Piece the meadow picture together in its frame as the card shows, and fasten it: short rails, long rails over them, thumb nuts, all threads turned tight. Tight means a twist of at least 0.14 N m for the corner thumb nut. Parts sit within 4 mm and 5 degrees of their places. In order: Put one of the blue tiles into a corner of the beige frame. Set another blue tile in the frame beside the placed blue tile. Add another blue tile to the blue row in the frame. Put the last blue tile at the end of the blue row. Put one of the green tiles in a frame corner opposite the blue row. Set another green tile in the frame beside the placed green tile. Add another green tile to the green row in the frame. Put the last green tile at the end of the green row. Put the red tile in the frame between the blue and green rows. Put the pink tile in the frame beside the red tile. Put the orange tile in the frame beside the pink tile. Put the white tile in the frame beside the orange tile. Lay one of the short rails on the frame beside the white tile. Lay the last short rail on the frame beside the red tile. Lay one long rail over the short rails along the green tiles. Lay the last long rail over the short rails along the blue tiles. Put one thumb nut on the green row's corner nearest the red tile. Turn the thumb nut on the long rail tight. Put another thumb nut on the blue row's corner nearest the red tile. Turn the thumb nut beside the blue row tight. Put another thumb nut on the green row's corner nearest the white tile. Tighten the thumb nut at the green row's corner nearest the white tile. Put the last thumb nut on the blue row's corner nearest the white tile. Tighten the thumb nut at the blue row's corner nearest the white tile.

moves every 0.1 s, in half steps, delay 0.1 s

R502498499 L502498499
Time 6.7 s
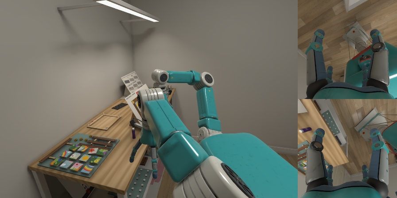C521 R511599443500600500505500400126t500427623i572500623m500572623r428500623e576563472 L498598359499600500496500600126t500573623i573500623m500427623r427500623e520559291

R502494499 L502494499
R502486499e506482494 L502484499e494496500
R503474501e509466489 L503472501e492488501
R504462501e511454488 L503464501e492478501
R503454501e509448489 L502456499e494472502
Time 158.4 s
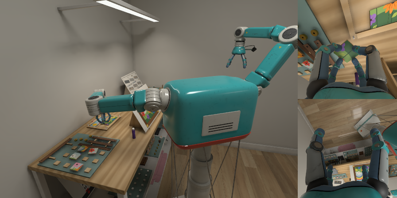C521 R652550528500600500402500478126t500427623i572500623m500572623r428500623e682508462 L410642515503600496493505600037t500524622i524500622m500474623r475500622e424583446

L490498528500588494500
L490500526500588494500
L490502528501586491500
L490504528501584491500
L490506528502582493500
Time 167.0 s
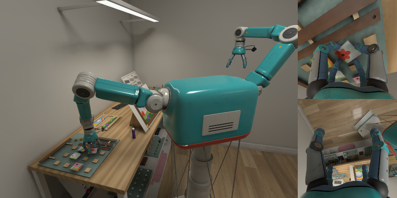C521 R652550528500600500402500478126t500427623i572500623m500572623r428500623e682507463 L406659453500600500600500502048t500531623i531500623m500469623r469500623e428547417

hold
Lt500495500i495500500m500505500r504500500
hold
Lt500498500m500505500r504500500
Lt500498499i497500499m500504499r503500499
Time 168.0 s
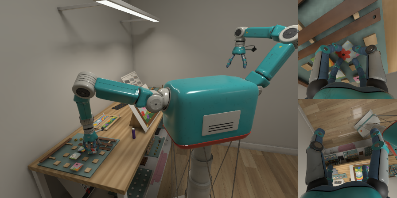C521 R652550528500600500402500478126t500427623i572500623m500572623r428500623e682507463 L405659453500600500600500502037t500525622i526500622m500474622r473500623e428546417

Lt500496499
hold
L501490497
L502470499
L499440504
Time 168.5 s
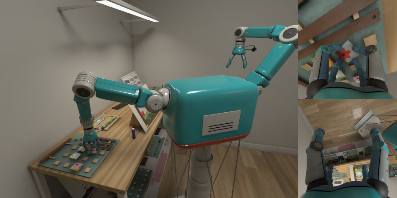C521 R652550528500600500402500478126t500427623i572500623m500572623r428500623e682507463 L406658453500600500600500502037t500525622i526500622m500474623r473500623e428546417

L498414513
L491408532
L484420560
L477444573
L477472571
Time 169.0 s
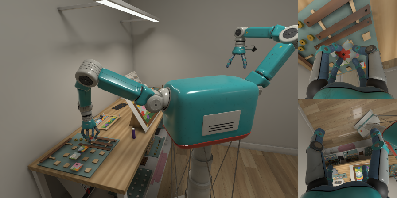C521 R652550528500600500402500478126t500427623i572500623m500572623r428500623e682507463 L404639460500600500600500502037t500525622i526500623m500475623r473500623e434534418

L482490550
L491496524
hold
hold
hold
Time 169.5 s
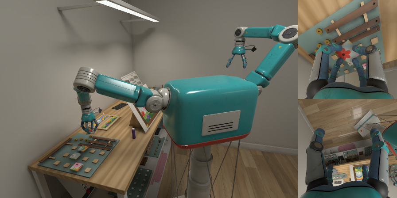C521 R652550528500600500402500478126t500427623i572500623m500572623r428500623e682507462 L400635471500600500600500502037t500525622i526500623m500475623r473500623e430541418

hold
hold
L501500497
hold
hold
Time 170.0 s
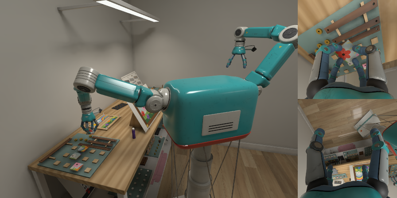C521 R652550528500600500402500478126t500427623i572500623m500572623r428500623e682507463 L400635471500600500600500502037t500525622i526500623m500475623r473500623e430541418

hold
L500498500 B502500495
B507500481
B512500463
R501500504 L502498506 B515499452
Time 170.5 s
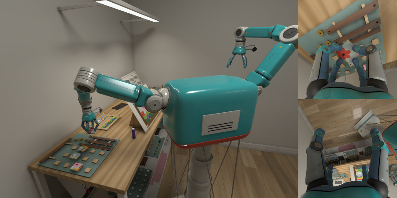C521 R653549527500600501402500480126t500427623i572500623m500572623r428500623e682507462 L400635475500600500600500500037t500525622i526500623m500475623r473500623e429541422

R503500501 L502498506 B515499450
B511499462
L498498496 B506497482
R498496496 L498496492
hold
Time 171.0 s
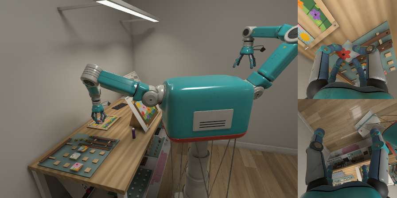C521 R662550522500600500400500493126t500427623i572500623m500572623r428500623e683508452 L405636504500600499599500487037t500525622i526500623m500475623r473500623e426542447

hold
hold
hold
hold
hold
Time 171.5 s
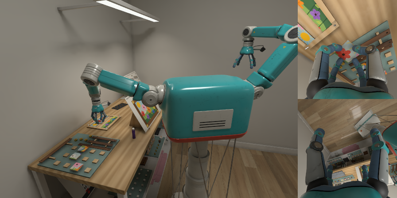C521 R662550522500600500400500493126t500427623i572500623m500572623r428500623e682507453 L405635504500600500599500487037t500525622i526500623m500475623r473500623e426541448

L499498503 B500500500
L497500508
L496500511
L495498512
L495498512500494500500
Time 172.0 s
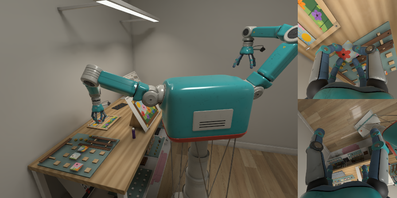C521 R662550523500600500400500493126t500427623i572500623m500572623r428500623e682507453 L404636506500600500599500487037t500525622i526500623m500475623r473500623e425543448

L494500514500486500500
L493500517500472500500
L492500520500460500500
L492502520500450500500
L491502522500442500500
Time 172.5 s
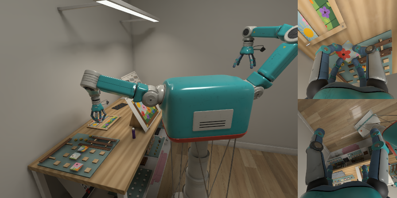C521 R662550522500600500400500493126t500427623i572500623m500572623r428500623e682507453 L403636510501600500600499506037t500525622i526500623m500475623r473500623e423550448

L490502525499436498500
L488502526497430499500
L488502526498426501500
L488502529498422501500
L488502529497416499500
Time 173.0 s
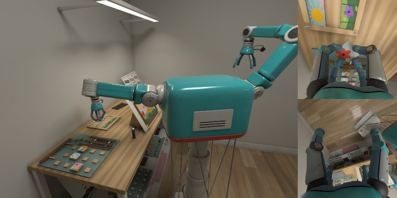C521 R662550522500600500400500493126t500427623i572500623m500572623r428500623e682507453 L400637517502600499578499562037t500525622i526500623m500475623r473500623e421561451

L488504529497416499500
L490504530496416500500
L490504530496414500500
L488506529496412502500
L488508529496414502500
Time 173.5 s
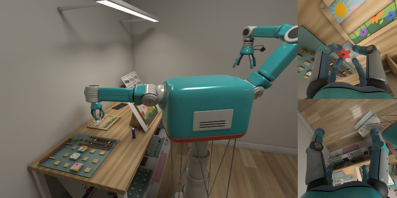C521 R662550522500600500400500493126t500427623i572500623m500572623r428500623e682507453 L397639525505600498511501599037t500525622i526500623m500475623r473500623e420571459

L489510528496418500500
L491510527496420500500
L491510522496424500500
L490512521494430501500
L491514518494436501500
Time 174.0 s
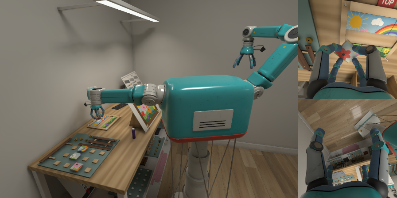C521 R662550522500600500400500493126t500427623i572500623m500572623r428500623e682507453 L394642532507600498439506579037t500525622i526500623m500475623r473500623e422578469

L495516516496440500500
L495516512496450502500
L497516508496458502500
L498514505498472501500
L499514503500486500500
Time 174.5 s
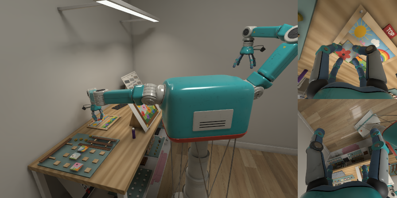C521 R662550522500600500400500493126t500427623i572500623m500572623r428500623e682507453 L392646536508600497408508538037t500525622i526500623m500475623r473500623e425582476

L498512501500494500500
L499510498
L500508500
L500506500
hold
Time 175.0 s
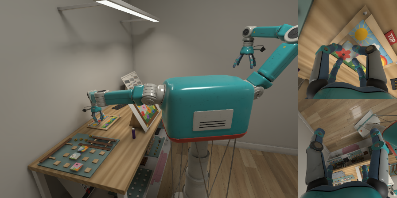C521 R662550522500600500400500493126t500427623i572500623m500572623r428500623e682507453 L392650537508600497405509531037t500525622i526500623m500475623r473500623e426584477

hold
hold
hold
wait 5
L501496497
hold
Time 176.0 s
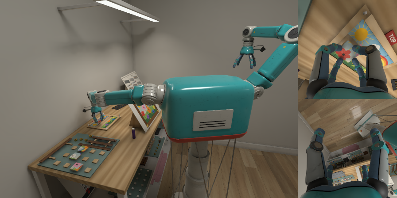C521 R662550522500600500400500493126t500427623i572500623m500572623r428500623e682507453 L392651537508600497406508532037t500525622i526500623m500475623r473500623e426584478

hold
hold
L499510498
L500524496
L500530496
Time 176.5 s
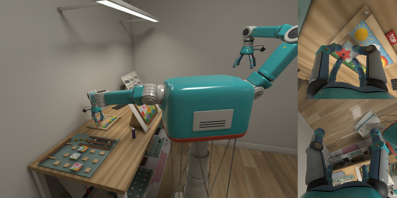C521 R662550522500600500400500493126t500427623i572500623m500572623r428500623e682507453 L392651537508600497405508532037t500525622i526500623m500475623r473500623e426585477

L501526497
L501524497
L499518498
L499512498
L500506500503502501500
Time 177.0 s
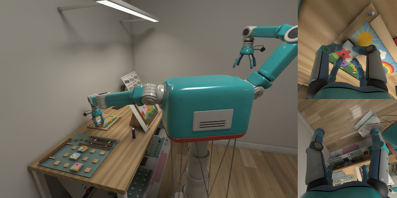C521 R662550522500600500400500493126t500427623i572500623m500572623r428500623e682507453 L392659536508600497405508532037t500525622i526500623m500475623r473500623e427588479

L498502496
L496498497
L498498496500500504500
L501500497503500510500
L501500497504500512500
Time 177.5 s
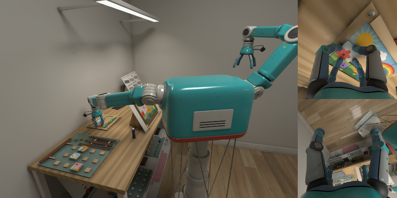C521 R662550522500600500400500493126t500427623i572500623m500572623r428500623e682507453 L392660536507600498406507533037t500525622i526500623m500475623r473500623e427589478

L501498497503500510500
L501498497
L501498497501500502500
hold
hold
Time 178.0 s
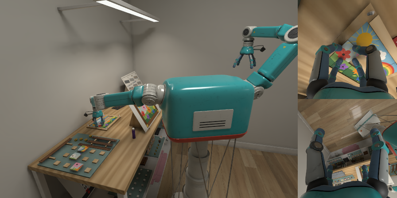C521 R662550522500600500400500493126t500427623i572500623m500572623r428500623e682507453 L392660536500600500405500533037t500525622i526500623m500475623r473500623e425587473

Li492500497m500508497
L500498500t500498499i495500498m500505498r506500498
Lt500503500i501500500m500499500r500500499
Lt500506501i505500501m500495501r496500501
Lt500506501i506500501m500494501
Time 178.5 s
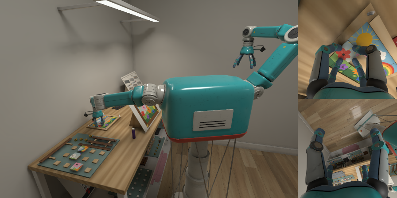C521 R662550522500600500400500493126t500427623i572500623m500572623r428500623e682507453 L392660536500600501405499533038t500526622i526500623m500474622r473500622e425587473

Lr496500501
Lm500497500
Li501500500
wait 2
L500472500
L501444497
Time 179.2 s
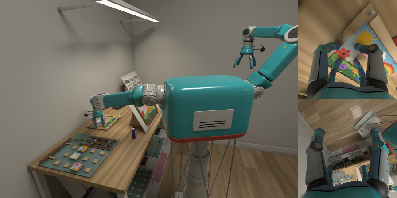C521 R662550522500600500400500493126t500427623i572500623m500572623r428500623e682507453 L392660536500600501405499533049t500531623i531500623m500469623r469500623e425587473

L502414495
L503398492
L507406483
L510430475
L507464479497500499500
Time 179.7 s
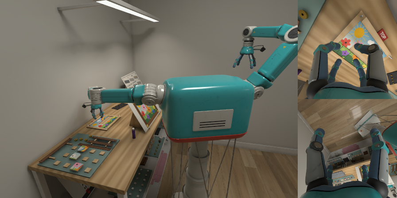C521 R662550522500600500400500493126t500427623i572500623m500572623r428500623e682507453 L393639534499600501405499532049t500531623i531500623m500469623r469500623e422575467

L503486492
hold
hold
B499500501
B494500511
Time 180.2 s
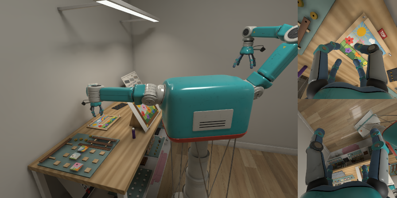C521 R662550522500600500400500493126t500427623i572500623m500572623r428500623e682507453 L394635531500600500405500532049t500531623i531500623m500469623r469500623e421572465

B484500528
R499496494 L498496492 B476500544
L499494487 B472501552
L500496494 B473502554
B480503547
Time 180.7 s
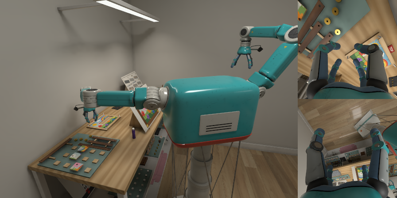C521 R657549521500600501401500484126t500427623i572500623m500572623r428500623e683507455 L388635504500600500403500523049t500531623i531500623m500469623r469500623e422572441

B489502532
hold
R504500501 L504498505
L501498504
hold
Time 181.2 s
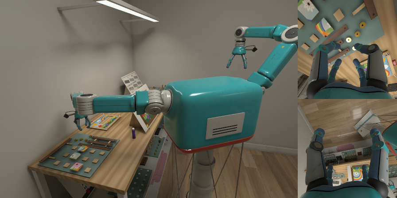C521 R650550524500600500403500475126t500427623i572500623m500572623r428500623e682507459 L384635484500600500401500515049t500531623i531500623m500469623r469500623e423572423

hold
hold
hold
hold
hold
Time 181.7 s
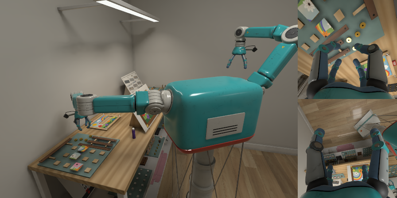C521 R650550523500600500403500475126t500427623i572500623m500572623r428500623e682507459 L384635483500600500401500515049t500531623i531500623m500469623r469500623e423572423

L503498476 B500500500
L509498452
L513496423500502500500
L518496403500506500500
L522496389500508500500
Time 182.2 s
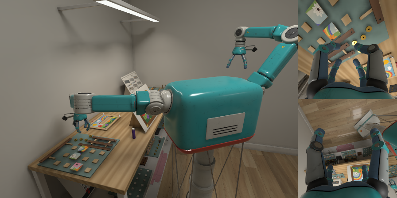C521 R650550523500600500403500475126t500427623i572500623m500572623r428500623e682507459 L385635474500600500401500515049t500531623i531500623m500469623r469500623e424565414

L523496385499508498500
L522498383499508498500
L522500383502508499500
L522506381502508499500
L520518388499508498500
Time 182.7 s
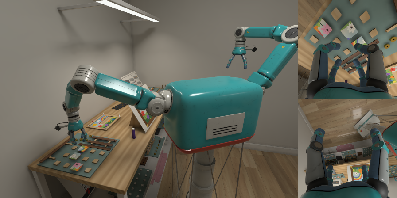C521 R650550523500600500403500475126t500427623i572500623m500572623r428500623e682507459 L391635443500600500403500523049t500531623i531500623m500469623r469500623e434535407

L515544408499508498500
L510566435500506500500
L506566463500504500500
L504552484
L501526498
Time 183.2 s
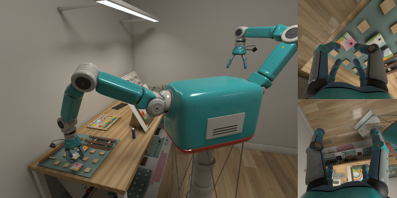C521 R650550523500600500403500475126t500427623i572500623m500572623r428500623e682507459 L395648422500600500404500528049t500531623i531500623m500469623r469500623e434536404

hold
L500498500
hold
hold
hold
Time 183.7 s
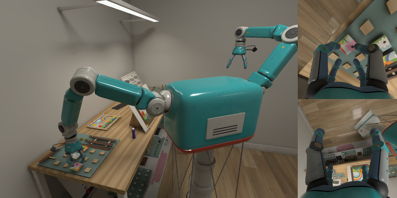C521 R650550523500600500403500475126t500427623i572500623m500572623r428500623e682507459 L395652421500600500404500528049t500531623i531500623m500469623r469500623e433539404

hold
hold
hold
L501498502
hold
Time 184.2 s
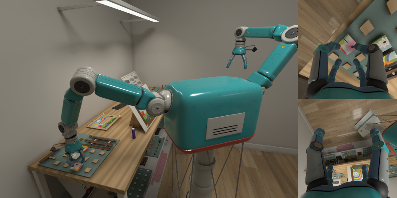C521 R650550523500600500403500475126t500427623i572500623m500572623r428500623e682507459 L395652421500600500404500528049t500531623i531500623m500469623r469500623e433539404

hold
hold
L495516497500502500500
L490532495
L492536494500502500500
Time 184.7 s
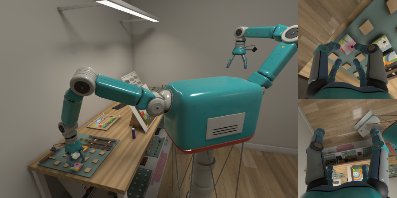C521 R650550523500600500403500475126t500427623i572500623m500572623r428500623e682507459 L395653421500600500404500529049t500531623i531500623m500469623r469500623e432540404

L494528495
L499514498
L500502500
hold
hold
